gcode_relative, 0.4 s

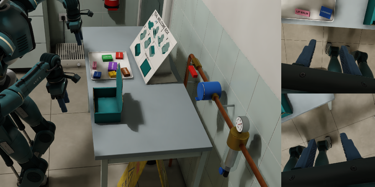R 332 -270 1025, 21 -1 -98, 0 -100 1, 50. L 330 269 1025, 20 0 -98, 0 -100 0, 50. Base. Camera 543 -1385 1948, 6 79 -60, 100 -2 7

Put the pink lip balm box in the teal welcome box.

M100 (base) -1.0 10.1 -0.7
